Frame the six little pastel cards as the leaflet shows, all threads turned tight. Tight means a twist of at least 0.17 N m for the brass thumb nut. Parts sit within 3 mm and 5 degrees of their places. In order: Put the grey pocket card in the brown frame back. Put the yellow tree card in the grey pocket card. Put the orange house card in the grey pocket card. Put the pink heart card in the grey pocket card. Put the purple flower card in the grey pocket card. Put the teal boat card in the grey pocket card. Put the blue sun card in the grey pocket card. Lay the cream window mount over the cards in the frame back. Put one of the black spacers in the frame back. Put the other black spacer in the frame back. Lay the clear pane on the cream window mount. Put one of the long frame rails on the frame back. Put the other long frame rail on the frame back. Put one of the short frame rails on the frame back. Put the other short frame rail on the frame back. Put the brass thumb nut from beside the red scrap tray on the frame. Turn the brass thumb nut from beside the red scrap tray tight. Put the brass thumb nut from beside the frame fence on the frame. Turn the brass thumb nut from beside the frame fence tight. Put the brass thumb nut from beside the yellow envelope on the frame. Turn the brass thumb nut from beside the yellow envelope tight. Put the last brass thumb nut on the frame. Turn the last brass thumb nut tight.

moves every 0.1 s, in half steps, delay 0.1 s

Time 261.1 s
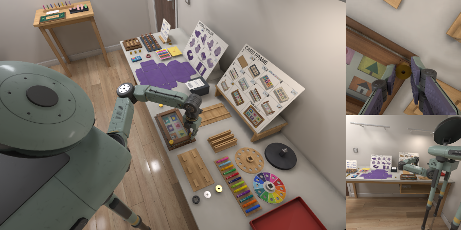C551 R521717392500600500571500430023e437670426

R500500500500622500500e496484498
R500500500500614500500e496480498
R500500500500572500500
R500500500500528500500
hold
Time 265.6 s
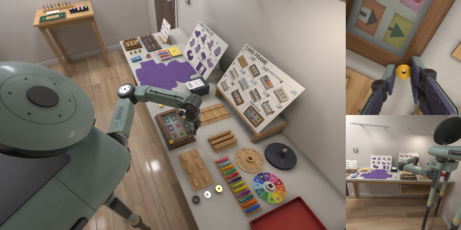C551 R521718392500600500573500568023e438671426

R502500501500618500500e497498501
R502500501500622500500e502510501
R503500499500620500500e502508501
R503500499498624499500e498490499
R503500499498622499500e498490499
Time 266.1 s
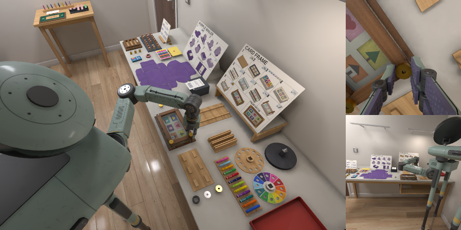C551 R520718392500600500594501467023e438671426

R501500498500622500500
R501500498500622500500e504520502
R501500498500620500500
R501500498498614499500e502516501
R501500498498572499500
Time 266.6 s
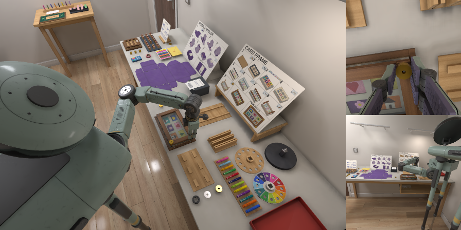C551 R521718392500600500513501401023e438673426

hold
hold
R501500498500500500500
R501500498500492500510
R501500498500450500509e498486499
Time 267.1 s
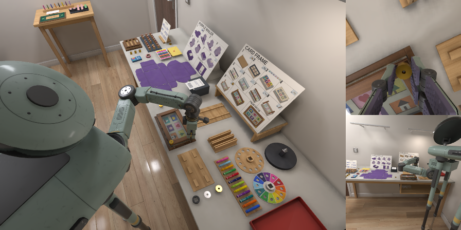C551 R521718392500600500491500400023e439674426

R501500498500406500500e491448496
R499500502500384500500e487440494
R499498502500380500500
R500500500498380499500e491472496
R500500500500380500500
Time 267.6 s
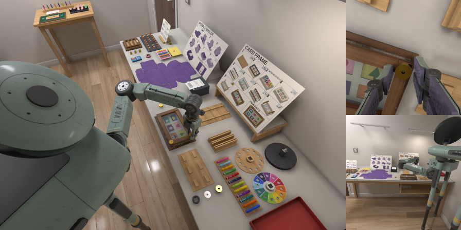C551 R521718392500600500572500430032e437665425

R500500500500378500500e494470495
R500500500500382500500
R500500500500380500500
R500500500500380500500
R500500500500380500500
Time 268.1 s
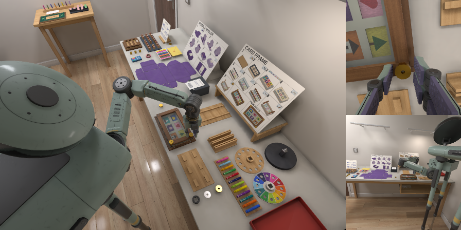C551 R521718392500600500594500534032e436658424

R500500500500380500500e497470492
R500500500500380500500
R500500500500382500500e496464489
R500500500500378500500e497476492
R500498500500380500500e499506502
